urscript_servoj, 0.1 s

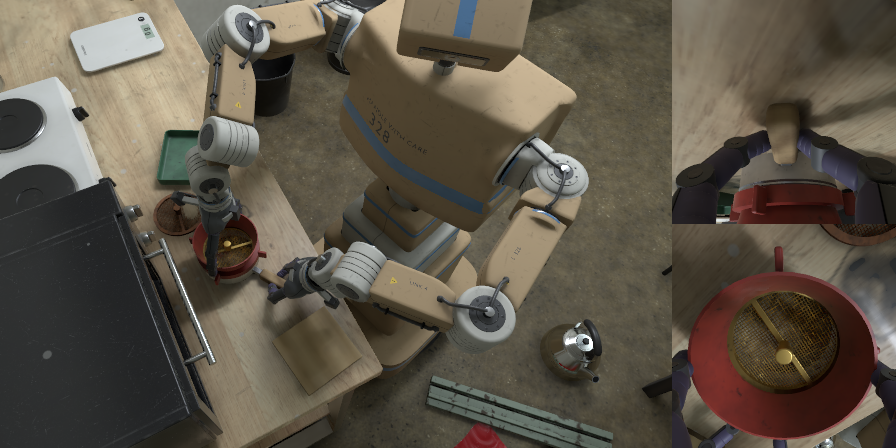R joints 121 0 -121 66 -72 36 -56, 481 -125 882, 2 1 -100, -86 -51 -2, 124, tips 0 -74 146, 0 67 145. L joints 90 18 -85 92 -59 -3 -2, 449 -8 820, 15 -55 -82, 96 27 0, 15, tips 0 16 145, 0 -15 146. Torso joints 369. Base. Camera 698 358 1823, -38 -33 -87, -72 69 5
servoj([2.1186, 0.0027, -2.1045, 1.1519, -1.2610, 0.6364, -0.9831]) # right
rq_move(5) # right
set_thumb([0.000, -0.074, 0.146]) # right
set_index([0.000, 0.067, 0.145]) # right
servoj([1.5650, 0.3112, -1.4857, 1.6069, -1.0297, -0.0586, -0.0392]) # left
rq_move(225) # left
set_thumb([0.000, 0.016, 0.145]) # left
set_index([0.000, -0.015, 0.146]) # left
set_torso([0.369])
set_base([0.000, 0.000, 0.0000])

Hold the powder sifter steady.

servoj([2.0951, -0.0160, -2.0904, 1.1055, -1.3035, 0.6292, -0.5502]) # right
rq_move(35) # right
set_thumb([0.000, -0.038, 0.152]) # right
set_index([0.000, 0.016, 0.145]) # right
servoj([1.5673, 0.3110, -1.4847, 1.6073, -1.0311, -0.0574, -0.0388]) # left
rq_move(254) # left
set_thumb([0.000, -0.013, 0.129]) # left
set_index([0.000, 0.024, 0.121]) # left
